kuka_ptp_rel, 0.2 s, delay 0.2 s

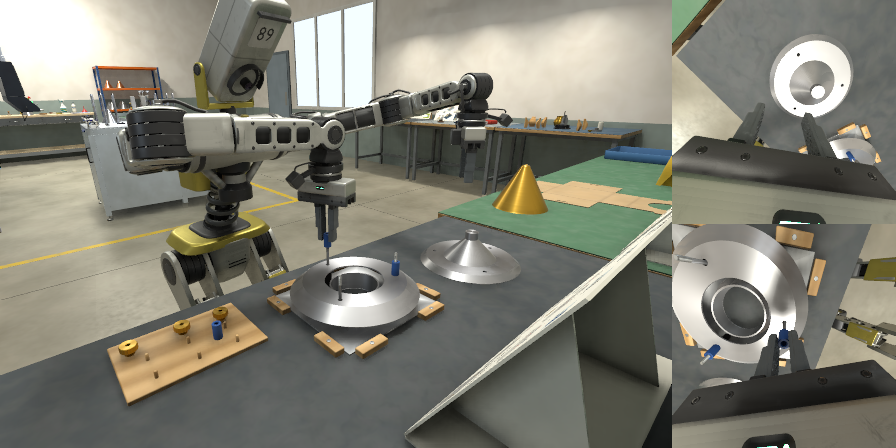R joints 102 18 -96 99 -79 86 -24, 399 -14 941, 0 0 -100, -97 -26 0, 15. L joints 107 49 -95 68 -82 102 -126, 523 362 1022, 0 0 -100, 58 -82 0, 53. Torso joints 356. Base. Camera 911 -529 1224, -65 69 -34, 73 68 -1

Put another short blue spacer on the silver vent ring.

R: PTP_REL {A1 -1.38, A2 -0.10, A3 -1.07, A4 0.15, A5 -1.58, A6 -1.29, A7 0.28}
R: GRIP(0.0)
L: PTP_REL {A1 0.02, A2 0.06, A3 0.01, A4 0.09, A5 0.00, A6 0.00, A7 0.03}
